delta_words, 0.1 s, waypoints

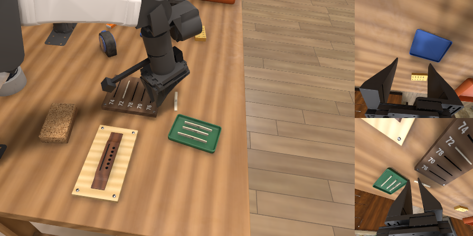R -21 494 457, 19 98 7, -61 6 79, 20. L -33 451 825, 3 100 2, 11 -2 99, 75. Camera 563, 5 77 63, 100 -7 0

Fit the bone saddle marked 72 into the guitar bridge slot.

R left 15 up 1 away 11 tipnear 1 ccw 8 tipleft 1 close 1 L right 0
